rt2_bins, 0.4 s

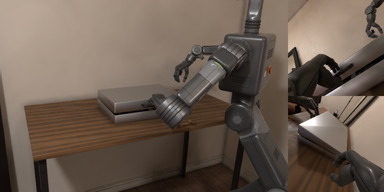R 455 -315 143, 0 0 -100, 61 79 0, 24, tips 15 27 124, 24 67 125, 6 67 125, -9 40 66, -21 39 59. L 407 104 97, 75 -43 -50, -43 26 -86, 17, tips 15 -30 125, 23 -63 125, 6 -62 126, -9 -40 66, -21 -39 60. Base. Camera -260 1251 560, 52 -80 -30, -83 -55 4

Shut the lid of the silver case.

0 128 128 128 128 128 128 189 128 128 128 128 128 128 128 128 128 128 128 128 128 128 128 127 129 118 128 128 128 220 128 128 128 128 128 128 128 128 128 128 128 128 128 128 128 128 128 128
